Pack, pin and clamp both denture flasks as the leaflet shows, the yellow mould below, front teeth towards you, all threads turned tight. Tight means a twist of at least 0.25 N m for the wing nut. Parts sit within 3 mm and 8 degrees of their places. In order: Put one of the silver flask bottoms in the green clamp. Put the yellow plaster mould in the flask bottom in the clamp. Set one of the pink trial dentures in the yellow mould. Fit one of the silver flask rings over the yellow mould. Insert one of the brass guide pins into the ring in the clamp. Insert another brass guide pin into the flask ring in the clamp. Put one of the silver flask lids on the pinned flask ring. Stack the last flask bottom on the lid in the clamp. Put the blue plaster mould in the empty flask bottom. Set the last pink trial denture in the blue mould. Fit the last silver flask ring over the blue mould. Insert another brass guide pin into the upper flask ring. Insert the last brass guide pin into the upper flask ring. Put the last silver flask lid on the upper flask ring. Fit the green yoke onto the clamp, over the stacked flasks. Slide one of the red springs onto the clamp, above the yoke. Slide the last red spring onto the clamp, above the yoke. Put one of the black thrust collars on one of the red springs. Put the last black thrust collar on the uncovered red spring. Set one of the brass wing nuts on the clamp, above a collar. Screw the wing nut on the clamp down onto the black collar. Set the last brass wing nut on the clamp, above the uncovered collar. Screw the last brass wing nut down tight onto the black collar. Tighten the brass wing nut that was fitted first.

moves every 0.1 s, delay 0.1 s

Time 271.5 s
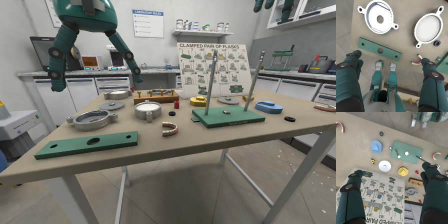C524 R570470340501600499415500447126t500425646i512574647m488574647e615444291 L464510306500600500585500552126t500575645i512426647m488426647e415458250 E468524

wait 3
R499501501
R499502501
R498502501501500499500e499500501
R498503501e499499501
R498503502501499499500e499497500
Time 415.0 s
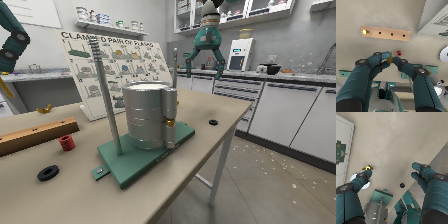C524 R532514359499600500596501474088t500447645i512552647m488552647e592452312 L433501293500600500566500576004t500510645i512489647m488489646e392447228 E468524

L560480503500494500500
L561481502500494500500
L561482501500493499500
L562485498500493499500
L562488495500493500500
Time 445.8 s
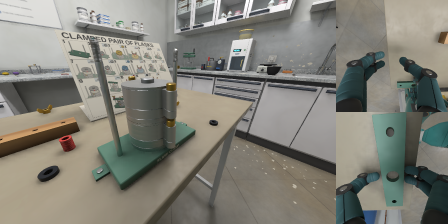C524 R433545219500600500572500430050t500466631i512533632m488533632e479458270 L371513239500600500577500564032t500525645i512476646m488476647e377449165 E468524

R500502500500499500500
Rm500500501
Ri500501501
hold
Rt500504499i500496500m500495500
Rt500505499i500495499m500495499
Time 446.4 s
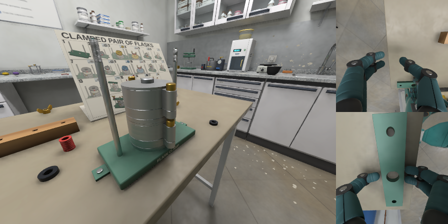C524 R433545219500600500572500431050t500466631i512533631m488533632e479458270 L371513239500600500577500564032t500525645i512476646m488476647e377449165 E468524

hold
Ri500495499m500495499
Rt500502500i500499500m500499500
Rt500507498i500495499m500495499
Rt500513495i500491497m500491497
Rt500517492i500487495m500487495
Ri500487495m500487495
Rt500515493
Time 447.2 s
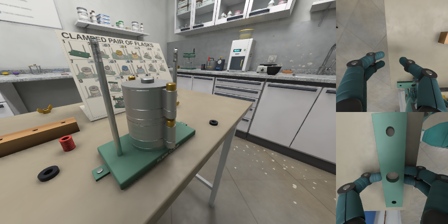C524 R433546219500600500572500431038t500473629i512529630m488529630e479458270 L371513239500600500577500564032t500525645i512476646m488476647e377449165 E468524

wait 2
Lt500503501i500498501m500497501
Lt500514504i500486504m500485504
Lt500531505i500470504m500470504
Lt500542500i500457500m500457500
Lt500536496i500467497m500467497
Li500477495m500477495
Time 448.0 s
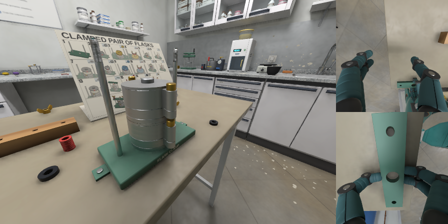C524 R433546219500600500572500431038t500473629i512529630m488529630e479458270 L371513239500600500577500564102t500560650i512442651m488442651e377449165 E468524

Lt500510497
hold
hold
R500495500 Lt500491500i500509500m500508500
R500490501 Lt500488500i500513500m500512500
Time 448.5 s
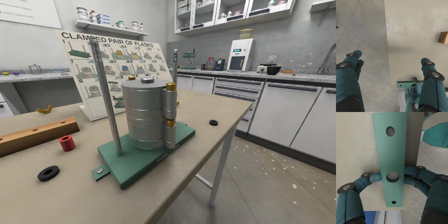C524 R433546219500600501572500431038t500473629i512529630m488529630e479458270 L371513239500600500577500564126t500575646i512427646m488427646e377449165 E468524

R501483501 Lt500489500i500512500m500512500
R504477503500501500500 Lt500491500i500511500m500511500
R510470510 Lt500493500i500512500m500511500
R516466516499502500500 Lt500494499i500512500m500511500
R522464525499503500500 Lt500494499i500511500m500511500
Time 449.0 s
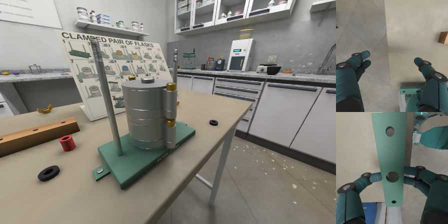C524 R436535222500600501571500430038t500473630i512528630m488528630e481451273 L371513239500600500577500564095t500558646i512447647m488446647e377449165 E468524

R528463531500503500500 Lt500493499i500512494m500511496
R531463535500503500500 Lt500492500i500512490m500511492
R533464537500504499500 Lt500491500i500513485m500513486
R534465538500504499500 Lt500491497i500511489m500512487
R534466539500504500500 Lt500491493i500510493m500511491
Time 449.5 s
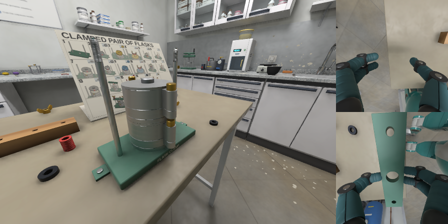C524 R452516240500600500566500425038t500473630i512528630m488528630e497437292 L371513239501600500577500564065t500547645i512467635m488465636e377449165 E468524

R534467540500504499500e549479527 Lt500491490i500503498m500509497
R534468540500505499500 Lt500488487i500505499m500504499
R533468541500504499500 Lt500489490m500504500
R532468543500503499500 Lt500491494m500502500
R531470545500501499500 Lt500494498
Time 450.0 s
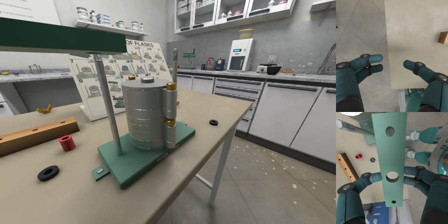C524 R470498262500600500561500420038t500473630i512528630m488528630e525427307 L371513239501600500577500564038t500530630i512475630m488475631e377449165 E468524

R529472546500498500500 Lt500505504i500502500m500502500
R526477547500495500500 Lt500498500i500501500m500501500
R523482547501493499500 Lm500499500
R519488543501492499500e532505503 Lt500495498m500499500
R514495536500493499500e524505502
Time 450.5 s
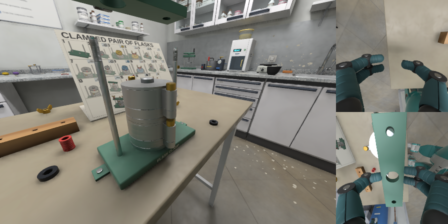C524 R485487287500600500566500425038t500473630i512528630m488528630e553428314 L371513239500600500577500564033t500527630i512476630m488476631e377449165 E468524

R510504526500494500500
R506511517501496500500
R503512509501498500500
R501510503500499500500
R500505500
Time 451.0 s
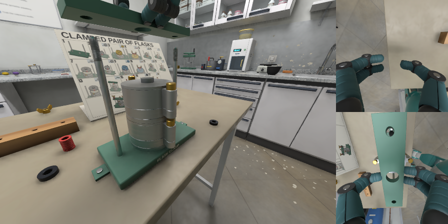C524 R489491298500600500572500431038t500473630i512528630m488528630e561433315 L371513239500600500577500564032t500525630i512476630m488476631e377449165 E468524

hold
hold
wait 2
R501503500
R501507500
R501507500
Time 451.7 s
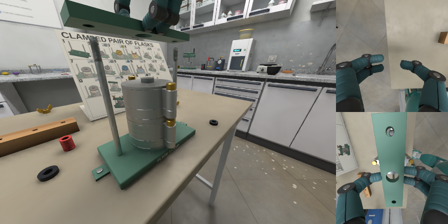C524 R489493298500600500572500431038t500473630i512528630m488528630e562434316 L371513239500600500577500564032t500525630i512476630m488476631e377449165 E468524

R501506500
R500511500
R500516500
R500519499
R500519500
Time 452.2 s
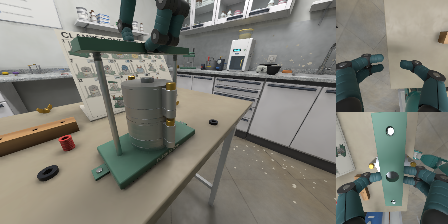C524 R489500298500600500572500431038t500473630i512528630m488528630e561437317 L371513239500600500577500564032t500525630i512476630m488476631e377449165 E468524

R500518500
R500517500
R500512500
R500505500
hold
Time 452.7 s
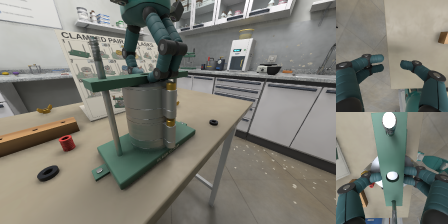C524 R489510298500600500572500431038t500473630i512528630m488528630e560442319 L371513239500600500577500564032t500525630i512476630m488476631e377449165 E468524

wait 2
R500501500t500508496i500493498m500493498
Rt500499500i500499500m500499500
Rt500498500i500501500m500501500
Rt500498500i500503500m500503500
Rt500498500i500503501m500503501
Rt500498500
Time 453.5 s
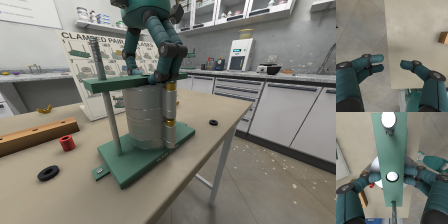C524 R489511298500600500572500431042t500471630i512530630m488530630e560442319 L371513239500600500577500564032t500525630i512476630m488476631e377449165 E468524

Ri500502502m500502501
Rt500498500i500502502m500502501
hold
Ri500502502m500502501
Ri500503502
Rt500501500m500502501
hold
Rm500502501
Ri500503502
R501499499e499495498
R501494499
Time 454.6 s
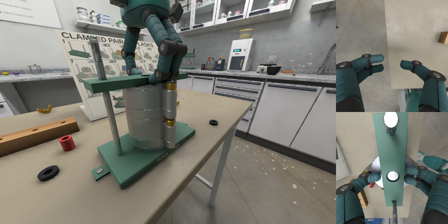C524 R489510298500600500572500431046t500469630i512532631m488532631e560442319 L371513239500600500577500564032t500525630i512476630m488476631e377449165 E468524

R501484500i500503501m500499499
R503473502500499500500t500498500i500499498
R511468509500496500500i500498498
R522467520500491500500
R531476531501486500500
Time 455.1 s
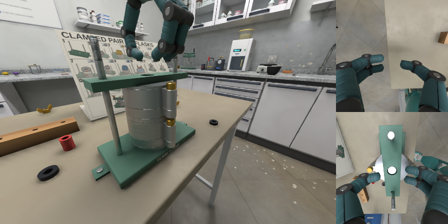C524 R491500300500600500574500433048t500468630i512533631m488532631e564437317 L371512239500600500577500564032t500525630i512476630m488476631e377449165 E468524

R534489539501482500500
R533507541500477499500
R530526538500472499500e528514495
R527537533501472499500
R524538528501476500500
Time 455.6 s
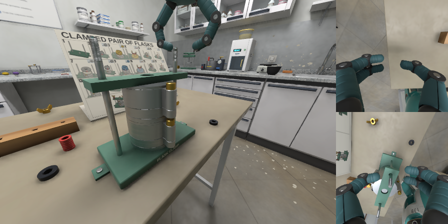C524 R508499319500600499594500465048t500467630i512533631m488532631e583441314 L371512239500600500577500564032t500525630i512476630m488476631e377449165 E468524

R519532521501482500500
R512522513501489500500
R507513507501494500500
hold
hold
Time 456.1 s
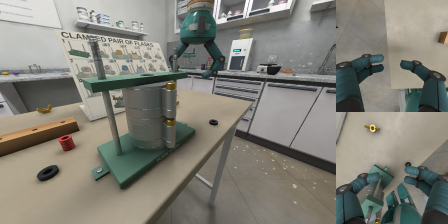C524 R517513330500600500600500494048t500467630i512533631m488532631e590447312 L371512239500600500577500564032t500525630i512476630m488476631e377449165 E468524

R500500500500500500500
hold
hold
B500500496
B500499484
B500498468
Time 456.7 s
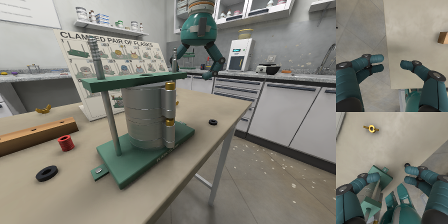C524 R517514330500600501600500495048t500467630i512533631m488532631e589447313 L371512239500600500577500564032t500525630i512476630m488476631e377449164 E468524

B501498453
B501497442
R499500500 B501497435
B501497432
B502497435
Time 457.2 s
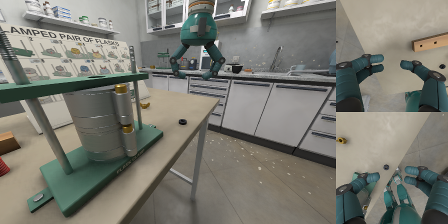C524 R517514330500600501600500495048t500467630i512533631m488532631e587447314 L371512239501600500577500564032t500525630i512476630m488476631e378449161 E468524

B501497443
B501497455
B501498470
B500499486
hold
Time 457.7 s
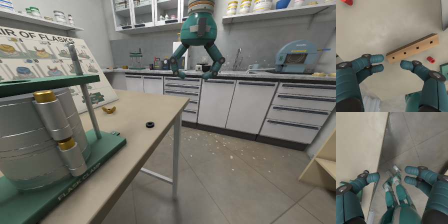C524 R517514330500600501600500495048t500467630i512533631m488532631e589447313 L371512239500600500577500564032t500525630i512476630m488476631e377449164 E468524

hold
hold
hold
L491501501500499500500
L479503502
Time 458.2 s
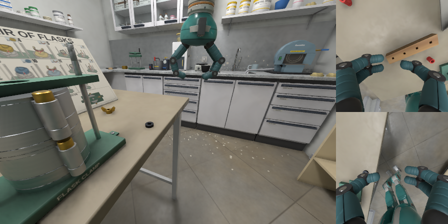C524 R517514330500600501600500495048t500467630i512533631m488532631e590447312 L370512240500600500577500564032t500525630i512476630m488476631e377449165 E468524

L467505503499498500500
L457506504499497501500
L450508505499496502500
L446509505499496503500
L445511505498496503500
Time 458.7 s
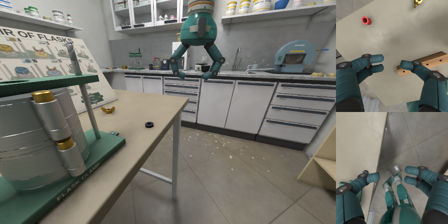C524 R517514330500600501600500495048t500467630i512533631m488532631e590447312 L348516242499600498574502568032t500525630i512476630m488476631e375452171 E468524

L446514505498496503500
L454519505499496503500
L464522504499497502500
L478520502
L490516501
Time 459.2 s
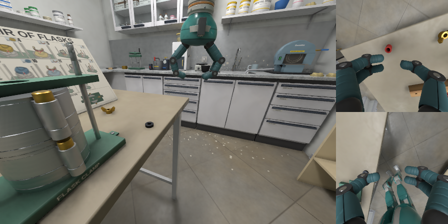C524 R517514330500600501600500495048t500467630i512533631m488532631e590447312 L324525244497600495569506572032t500525630i512476630m488476631e374461188 E468524

L497509500
hold
hold
hold
hold
E508496
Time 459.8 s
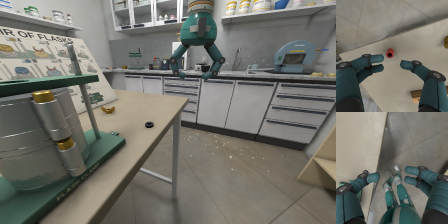C524 R517514330500600501600500495048t500467630i512533631m488532631e590447312 L323528244496600495569506572032t500525630i512476630m488476631e374463191 E468524

E530486
E562471
E595456
E620445
E632440
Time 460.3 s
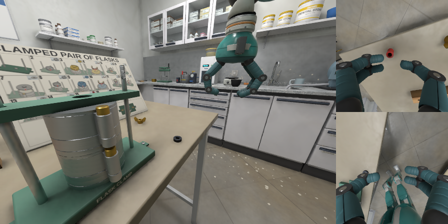C516 R547517320500600501594500467048t500467630i512533631m488532631e612451283 L336532292495600497586506550032t500525630i512476630m488476631e370467226 E485517

E628441
E609450
E577465
hold
hold
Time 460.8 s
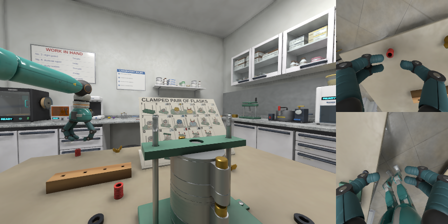C501 R594525277500600500560500420048t500467630i512533631m488532631e627458210 L404540373494600500600506493032t500525630i512476630m488476631e395474299 E519501

hold
hold
hold
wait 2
L498511499
L496522498
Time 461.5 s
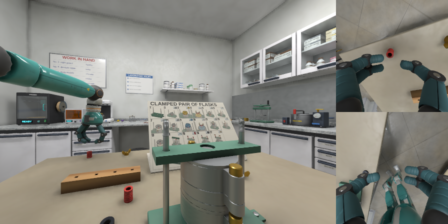C500 R596525274500600500557500417048t500467630i512533631m488532631e626459205 L409541376494600501599506489032t500525630i512476630m488476631e398475303 E521500

L496529499
L497529499
L498523500
L499513500501499500500
L500505500
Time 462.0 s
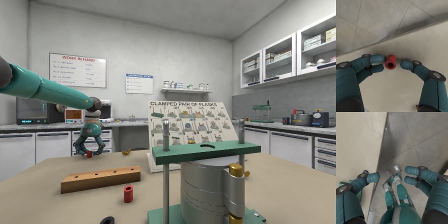C500 R596525274500600500557500418048t500467630i512533631m488532631e626459205 L408554376494600500599506489032t500525630i512476630m488476631e398481303 E521500

L500501500
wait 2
Lt500497500i500504500m500504500
Lt500489500i500512500m500512500
Lt500489500m500512500
Lt500490500i500505500m500505500
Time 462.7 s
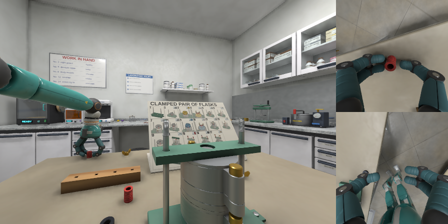C500 R596525274500600500556500417048t500467630i512533631m488532631e626459205 L408555376494600501599506490025t500522630i512480631m488480631e398481303 E521500

Lt500501500i500502500m500502500
Lt500504499i500501499m500501499
Lt500502498i500504498m500503498
Lt500499497m500504498
hold
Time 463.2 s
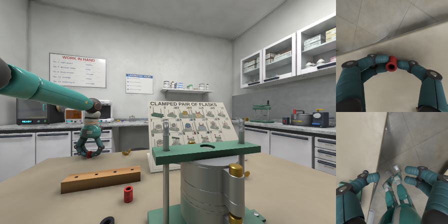C500 R596525274500600500557500417048t500467630i512533631m488532631e626459205 L408555376494600501599506490015t500518629i512486630m488486630e398481303 E521500

Lt500496498i500505499m500505499
Lt500496499m500504499
hold
Lt500495499m500504499
L500499500i500505498m500504498
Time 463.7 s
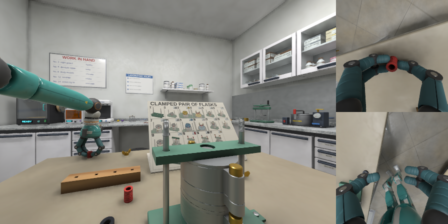C500 R596525274500600500557500418048t500467630i512533631m488532631e626459205 L408555376494600501599506490012t500517629i512488630m488489630e398481303 E521500

L500495500
L500489500
L504482498e498486499
L509476494e495483497
L522471487
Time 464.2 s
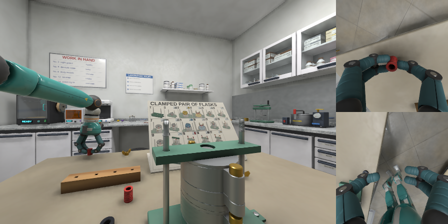C500 R596525274500600500557500417048t500467630i512533631m488532631e626459205 L408551375494600501599506490012t500517629i512488631m488488631e397478302 E521500

L534469480
L542470475
L547473472
L550476471
L550477471
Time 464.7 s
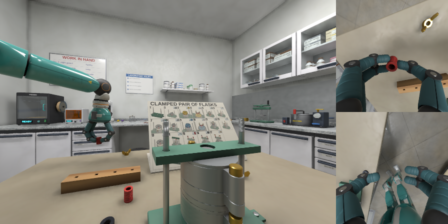C500 R596525274500600500557500417048t500467630i512533631m488532631e626459206 L427535364494600501599507490012t500517629i512488631m488488631e393469299 E521500

L550478470
L550479470e513489506
L551480470
L551480470
L550480471
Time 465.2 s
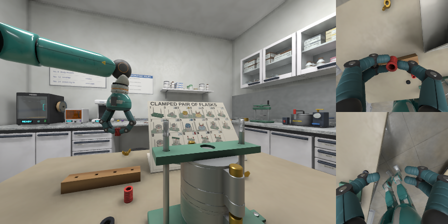C500 R596525274500600500557500418048t500467630i512533631m488532631e626459205 L455523347494600501599507490012t500517629i512488631m488488631e399464301 E521500

L550479470
L550479470
L550479470e535488510
L551480470e539487509
L551480470500499499500e541488507
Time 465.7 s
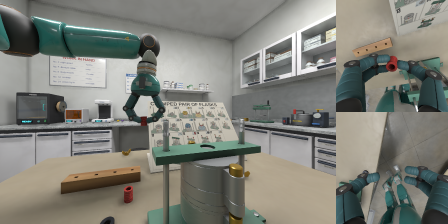C500 R596525274500600500557500418048t500467630i512533631m488532631e626459205 L482511331494600501599507490012t500517629i512488631m488488631e415459308 E521500

L550480470e543489505
L550479470e546487502
L550482470499500500500e549488499
L551482470
L550484470
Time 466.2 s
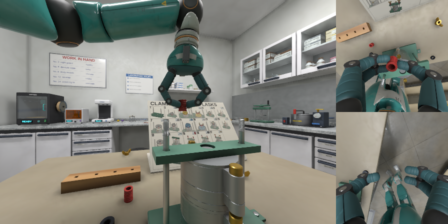C500 R596525274500600500557500417048t500467630i512533631m488532631e626459206 L510500314494600501599506491012t500517629i512488631m488488631e440452310 E521500

L548490471
L539499477
L529508483
L515515491
L505516497
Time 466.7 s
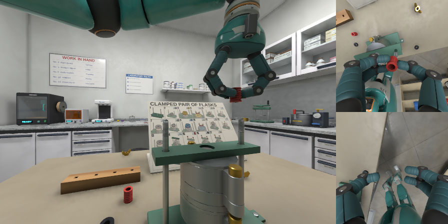C500 R596526274500600500556500417048t500467630i512533631m488532631e626459206 L533498300493600500599507491012t500517629i512488631m488488631e463450305 E521500

L501510500
L500503500
hold
hold
hold
L498502500501500501500
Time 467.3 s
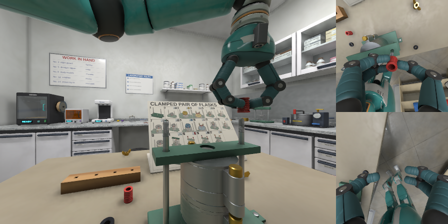C500 R596526274500600500557500418048t500467630i512533631m488532631e626459205 L534502299494600500599506491012t500517629i512488631m488488631e464452305 E521500

L496504500501500502500
L497505500
L499505500500500501500t500496499i500506496m500505497
L500506500
L501508500
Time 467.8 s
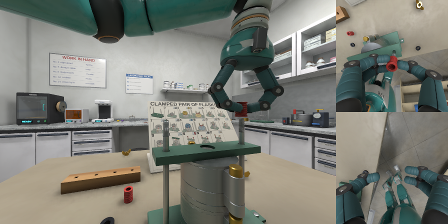C500 R596526274500600500557500417048t500467630i512533631m488532631e626459205 L533504299492600501599508491012t500517629i512488631m488489630e464453306 E521500

L501514500
L500521500
L500524500
L500523500
L500515500
